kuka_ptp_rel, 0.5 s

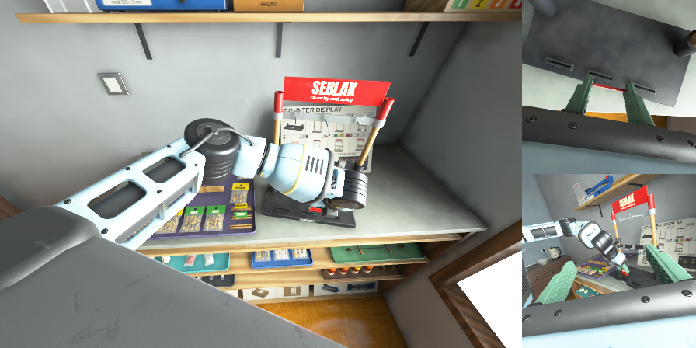R joints -4 46 29 109 146 -69 106, 362 -366 293, 40 90 18, 91 -40 -1, 101. L joints 100 0 -109 77 65 -79 -82, 537 -10 98, 43 21 -88, 26 -96 -10, 45. Torso joints 503. Base. Head 21 42. Camera 111 30 585, 69 26 -67, 35 -94 0

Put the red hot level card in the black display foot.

L: PTP_REL {A1 -5.83, A2 -13.10, A3 0.99, A4 -24.48, A5 2.39, A6 3.42, A7 -15.81}
L: GRIP(35.5)
